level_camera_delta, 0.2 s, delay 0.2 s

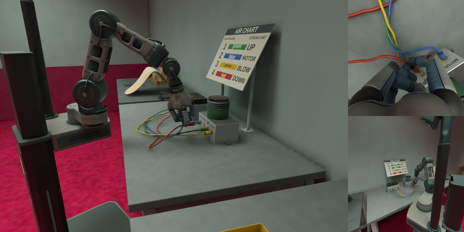R 49 348 949, 24 97 8, 94 -25 21, 0, tips 0 22 128, 20 0 154, 0 -18 95, 2 0 147. Base. Camera 420, 0 31 95, 100 1 0

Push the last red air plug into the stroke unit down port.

R518524538497490499500t500507493i484500491m500496501r502500499 B500500500
